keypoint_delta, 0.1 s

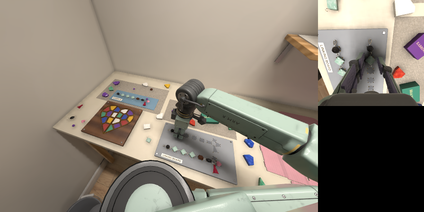R 98 479 262, 0 100 0, 34 0 94, 34. Base. Head -11 49. Camera 1290, 0 75 66, 100 0 0

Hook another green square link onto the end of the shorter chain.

R500490501 B500500500
